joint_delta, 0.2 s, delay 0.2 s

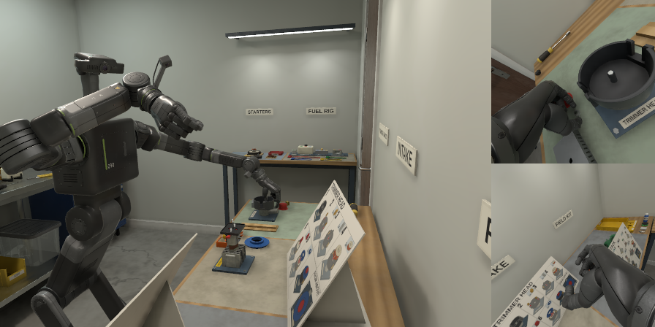R joints 108 59 -77 113 49 -93 135, 539 -301 1340, 77 28 -57, 34 -94 0, 29, tips 16 16 107, 16 77 108, 6 44 74, -9 41 66, -22 39 59. L joints 50 57 -57 69 71 -43 1, 564 444 895, 0 0 -100, -99 11 0, 12, tips 15 -28 124, 15 -66 126, 7 -43 74, -10 -40 66, -21 -39 59. Torso joints 382. Base. Camera 846 -1059 1420, -25 95 -20, 97 25 -3

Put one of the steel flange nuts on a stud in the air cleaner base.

R500500500500500500500500t500500500m500500500r500499499l501500500 L500498499497500500499492t500495500i500506500m500500500r500500500l500500500 B500500500
